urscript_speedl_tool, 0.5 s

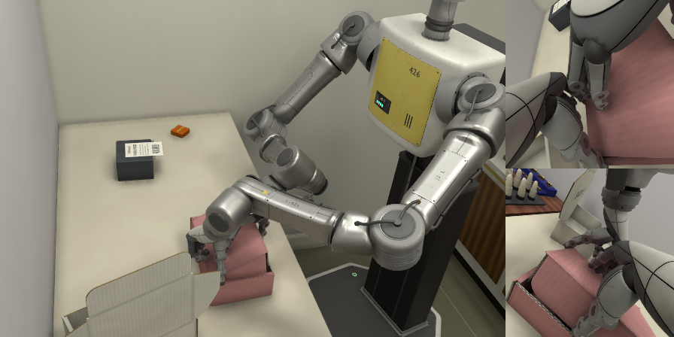R 38 932 981, -12 99 -6, -87 -14 -48, 97, tips 10 -4 134, 25 109 136, 6 109 135, -11 104 131. L -40 961 921, 7 98 -20, 60 -20 -78, 68, tips 9 9 133, 17 -103 136, 7 -47 80, -11 -44 71. Base. Camera 1037, 4 58 81, 100 -7 0

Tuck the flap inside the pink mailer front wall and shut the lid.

speedl(in_tool([-0.002, 0.002, -0.003, -0.04, 0.01, 0.00]), a=5) # right
rq_move(61) # right
set_thumb([-0.002, 0.000, 0.000]) # right
set_index([0.000, 0.000, 0.000]) # right
set_middle([0.000, 0.000, 0.000]) # right
set_ring([0.000, 0.000, 0.000]) # right
speedl(in_tool([0.000, 0.000, 0.000, 0.00, 0.00, 0.00]), a=5) # left
rq_move(96) # left
set_thumb([0.000, 0.000, 0.000]) # left
set_index([0.000, 0.000, 0.000]) # left
set_middle([0.000, 0.000, 0.000]) # left
set_ring([0.000, 0.000, 0.000]) # left
set_base([0.000, 0.000, 0.000])
